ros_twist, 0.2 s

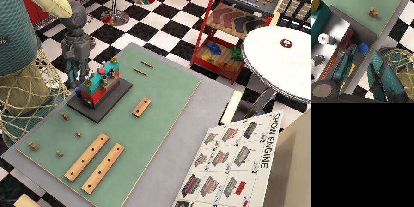R 522 132 116, 13 -22 -97, -88 -48 -1, 34. Base. Camera 1085 -101 724, -36 48 -80, 71 70 10

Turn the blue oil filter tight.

twist: {linear: {x: -0.001, y: -0.001, z: 0.140}, angular: {x: 0.00, y: 0.00, z: 0.00}}
gripper: {position: 0.034}
cmd_vel: {linear: {x: 0.000, y: 0.000}, angular: {z: 0.00}}
